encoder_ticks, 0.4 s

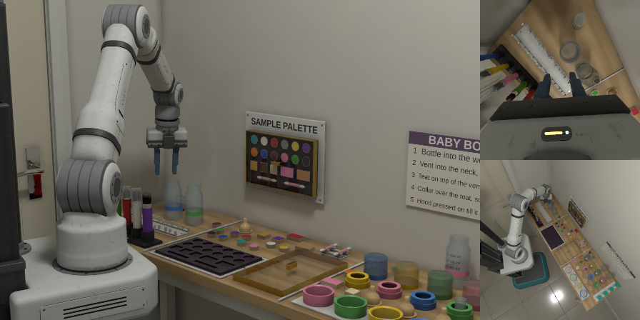R joints -49 33 94 6 48 -29, 430 458 158, 0 12 -99, 96 -27 -4, 37. Torso joints 527. Base. Camera -371 -1378 613, 48 85 -21, 87 -50 0
1487,2424,3114,2117,2598,1720,37,527,0,0,2048

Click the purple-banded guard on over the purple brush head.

1477,2632,2799,2062,2737,2063,37,527,0,0,2048
